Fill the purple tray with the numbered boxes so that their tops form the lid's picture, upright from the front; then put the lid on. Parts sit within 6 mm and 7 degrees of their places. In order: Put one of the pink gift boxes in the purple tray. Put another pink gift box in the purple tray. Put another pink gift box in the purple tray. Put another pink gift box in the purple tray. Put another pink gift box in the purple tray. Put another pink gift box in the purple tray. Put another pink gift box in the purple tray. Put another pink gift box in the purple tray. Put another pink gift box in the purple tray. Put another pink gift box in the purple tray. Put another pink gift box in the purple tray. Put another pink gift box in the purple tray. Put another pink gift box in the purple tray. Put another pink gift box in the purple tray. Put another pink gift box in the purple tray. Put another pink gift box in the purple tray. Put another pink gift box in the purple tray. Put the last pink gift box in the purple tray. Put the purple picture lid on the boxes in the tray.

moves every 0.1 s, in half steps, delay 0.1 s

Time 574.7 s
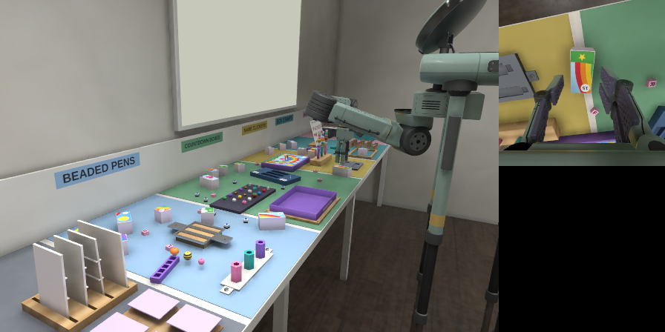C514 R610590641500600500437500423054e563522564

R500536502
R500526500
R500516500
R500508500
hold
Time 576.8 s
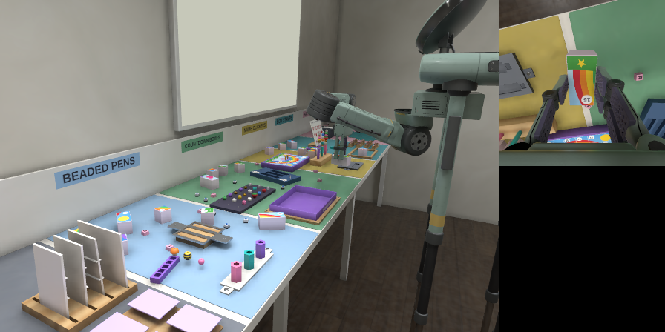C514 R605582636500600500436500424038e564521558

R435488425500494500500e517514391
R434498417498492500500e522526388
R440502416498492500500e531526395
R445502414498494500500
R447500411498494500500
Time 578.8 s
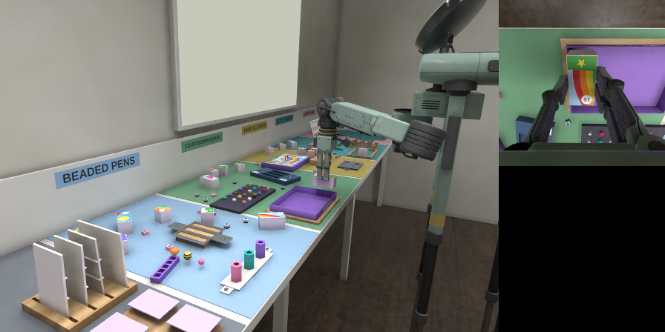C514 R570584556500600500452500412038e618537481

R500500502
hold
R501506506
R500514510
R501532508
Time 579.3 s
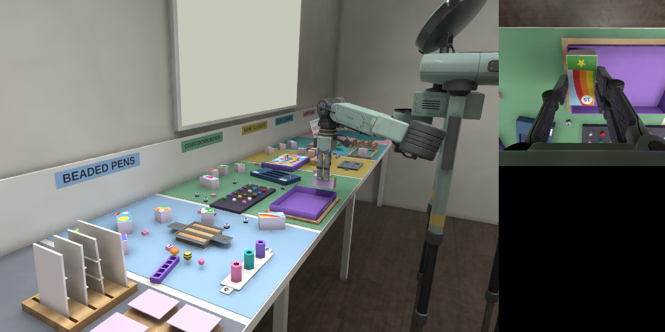C514 R570585557500600500452500412038e617537481

R502548502
R502550500
R504540503
R504528501
R500514500
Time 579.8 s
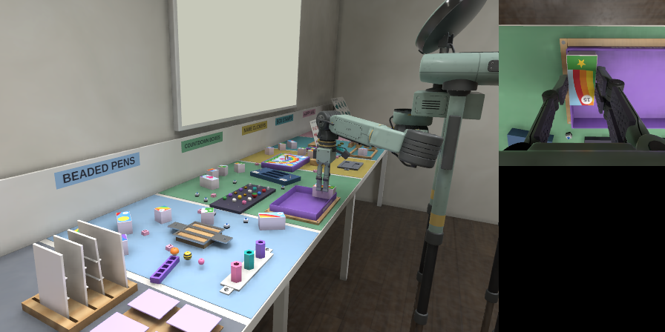C514 R571596558500600500452500412038e617543481

R500504500
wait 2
R500500500
R500500500500500500510
R500500500500500500506
hold
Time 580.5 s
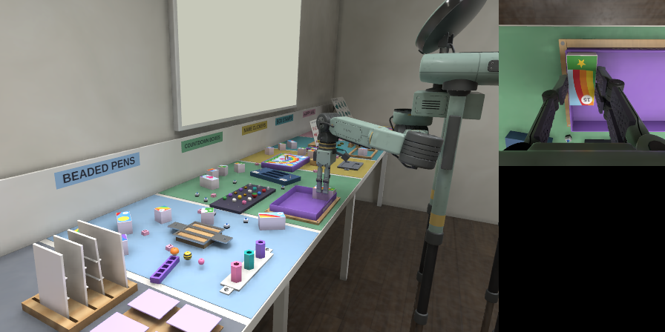C514 R571597558500600500452500412038e617544481

hold
R500494500
R500466500
R500438500500500500510
R500432500
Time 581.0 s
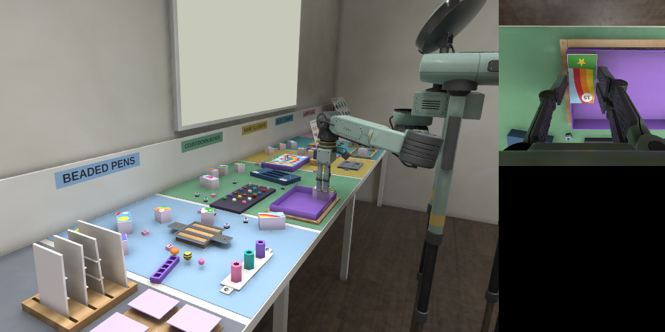C514 R571594558500600500452500412045e617542481

R500442500
R500464500500500500500
hold
hold
hold
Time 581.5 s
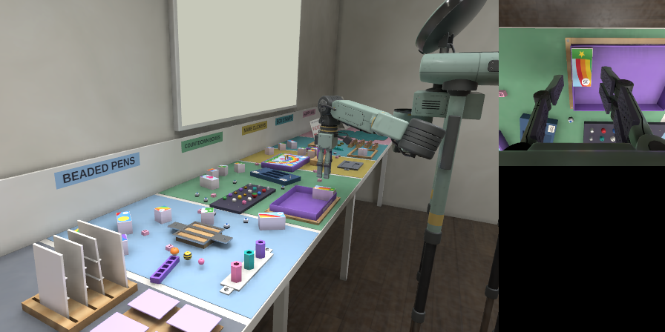C514 R571582558500600500452500412055e617536482

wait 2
B500498501
B502494503
B504489505
B506484506
B507480508
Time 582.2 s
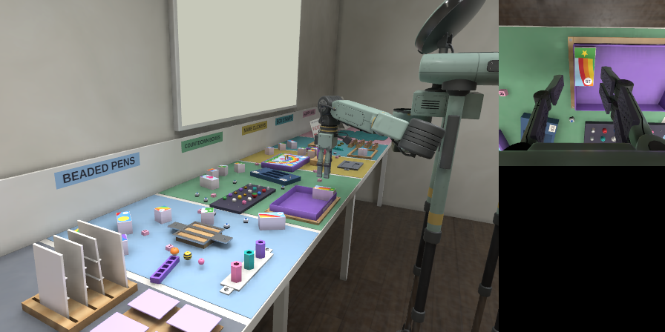C514 R571582560500600500453500412055e618536484

B509476510
B511473511
B512470512
B513466514
B514464515
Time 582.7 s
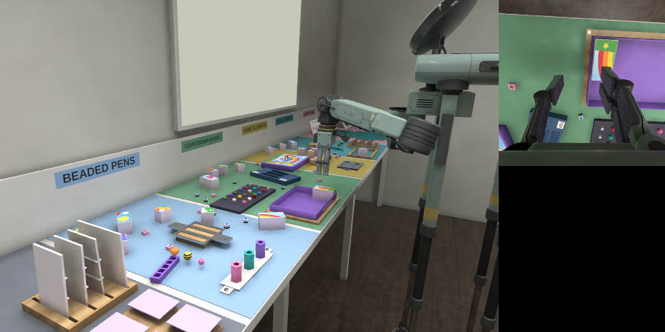C514 R572582570500600500456500410055e622536495

B515461517
B516459517
B516459517
B517457518
B517457518
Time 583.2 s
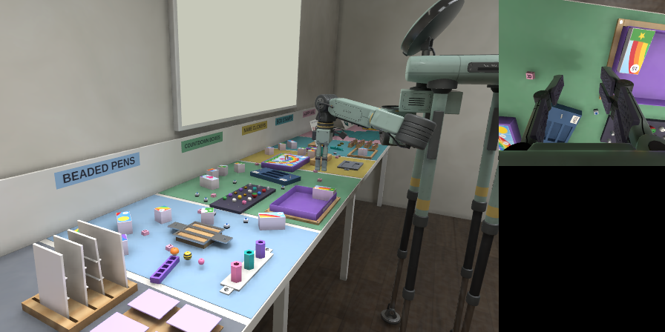C514 R573582585500600500462500407055e627536513

B517457518
B516458518
B516458518
B515460516
B515462516
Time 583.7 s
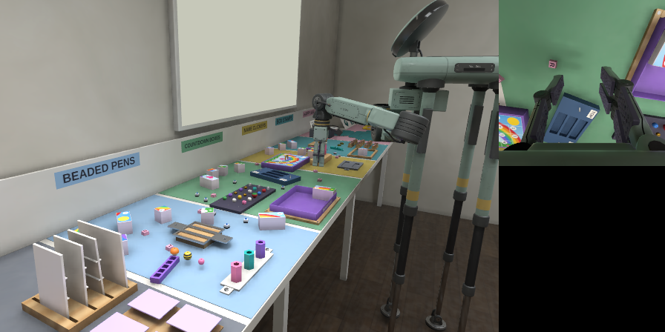C514 R573582602500600500469500405055e632536533

B514464515
B513467514
B511471512
B510473511
B509477509
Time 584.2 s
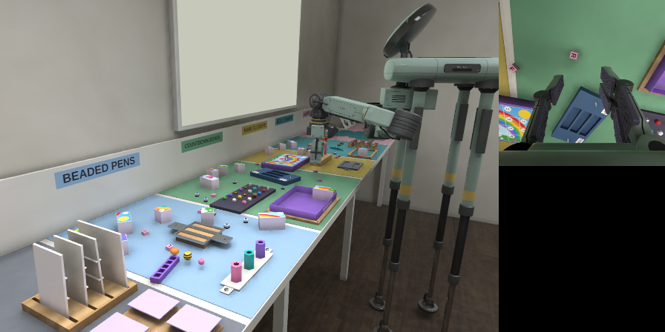C514 R572582614500600500474500404055e635536550

B507481508
B505486506
B504491504
B502495502
hold
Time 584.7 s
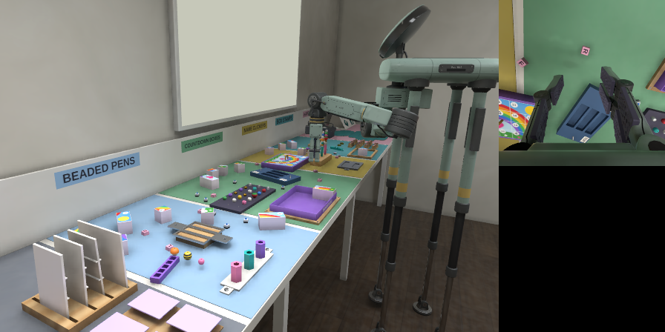C514 R572582620500600500476500403055e636536558

hold
hold
hold
hold
R500500510500494500500
R500500524500488500500
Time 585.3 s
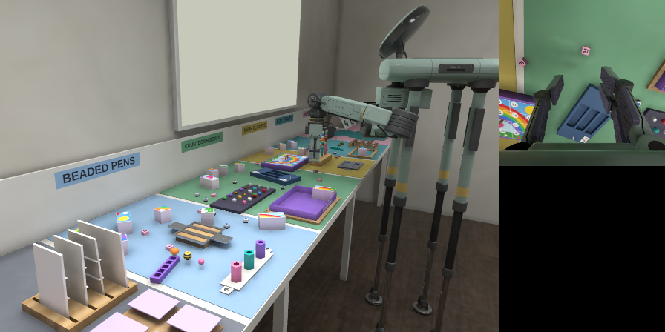C514 R572582620500600500476500403055e636536558

R499500544500482500500
R500500565500474500500
R500500587500468500500
R498500603500466500500
R499500611502466500500e407442550
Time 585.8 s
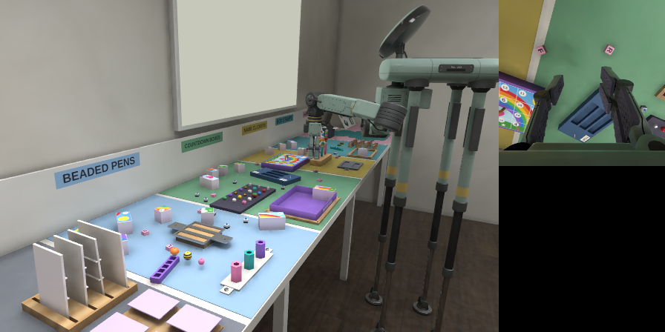C514 R572582635500600499496499400055e624529562

R498500613502466500500e404448560
R500500613502464500500e393478564
R498500613502464500500e386506571
R498500615502466500500e388508582
R499500611502466500500e399510589
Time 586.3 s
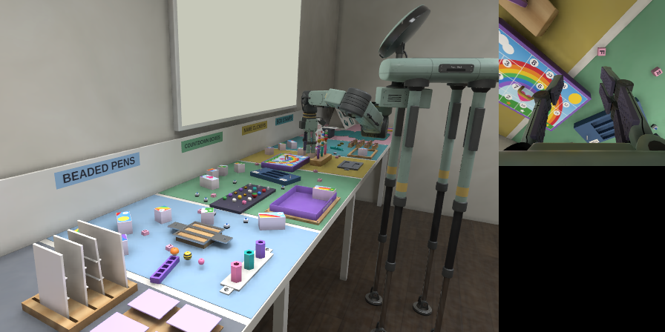C514 R571582666500600499529499404055e595520579

R499500611502466500500e410506597
R498500615502464500500e421498605
R498500615502464502500e428506608
R498500613502466502500e440504612
R498500613502466500500e454498612
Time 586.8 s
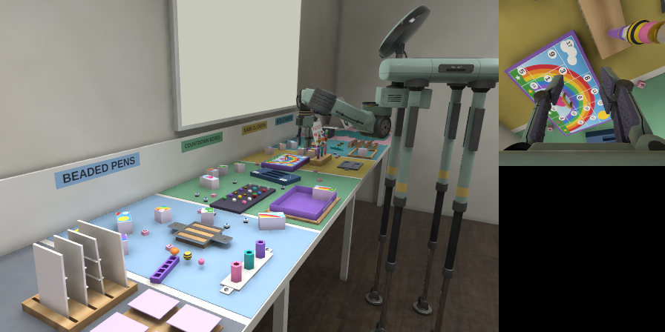C514 R571582696500600499558500419055e571521606

R498498613502464500500e458514613
R498500613502464500500e466518614
R497502611502466500500
R497500611502466502500
R498498615502466502500
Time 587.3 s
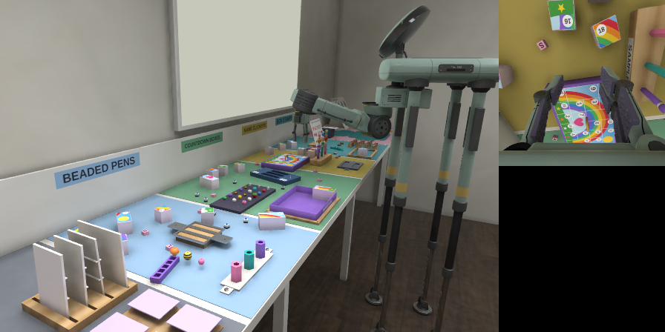C514 R570582727501600499581499442055e560522638

R498500615502466500500
R497500611502466500500
R495498611502466502500
R496498615502464502500
R496500613502464502500
